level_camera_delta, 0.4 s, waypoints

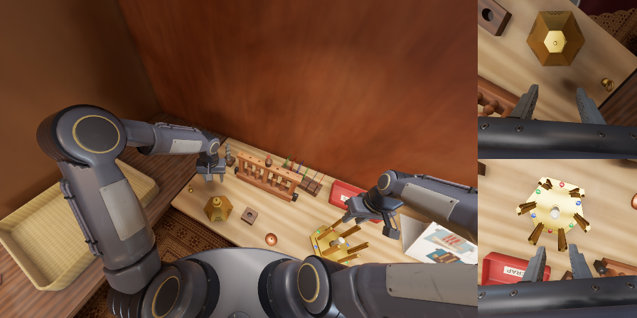R 390 567 202, 0 100 0, -99 0 12, 34. L -109 608 394, 0 100 0, -100 0 0, 55. Base. Head 0 50. Camera 769, 0 77 64, 100 0 0

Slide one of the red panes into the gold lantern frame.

R506512656500548499497 L500500501 B500500500
